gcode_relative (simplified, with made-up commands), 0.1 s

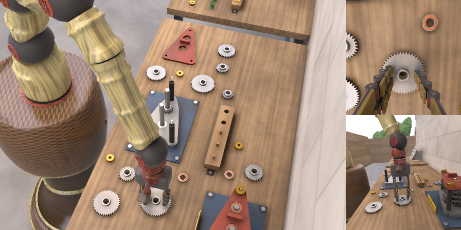R 368 -365 873, 0 0 -100, 94 -34 0, 44. Camera 385 -898 2018, 4 59 -80, 100 -6 0

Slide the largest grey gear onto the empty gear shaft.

G91 G1 X-0.5 Y0.6 Z-0.4 A0.0 B0.0 C0.0 S16.3
